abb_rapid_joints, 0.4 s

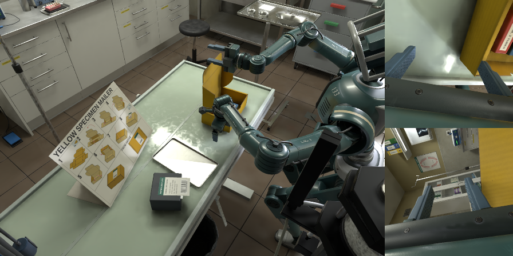R joints 116 -7 -106 73 -151 70 9, 633 121 336, 100 6 -4, -4 0 -100, 54. L joints 106 60 -109 100 107 -69 41, 486 259 71, 11 -28 -96, 7 -96 28, 110. Torso joints 315. Base. Camera 158 1011 909, 38 -59 -72, -84 -54 0
T_ROB_R: MoveAbsJ [115.8,-7.0,-106.1,73.1,-150.6,70.3,9.4], vmax, fine, tool0;
T_ROB_R: g_MoveTo 54.1;
T_ROB_L: MoveAbsJ [106.5,59.5,-109.0,99.6,106.6,-69.4,40.9], vmax, fine, tool0;
T_ROB_L: g_MoveTo 110.0;
Set_torso [314.8];
Set_base [0.0,0.0,0.0];

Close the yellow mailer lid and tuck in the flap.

T_ROB_R: MoveAbsJ [115.5,-7.3,-106.2,72.1,-150.6,69.8,9.1], vmax, fine, tool0;
T_ROB_L: MoveAbsJ [106.2,58.3,-110.1,99.6,104.6,-69.7,42.4], vmax, fine, tool0;
T_ROB_L: g_MoveTo 109.9;
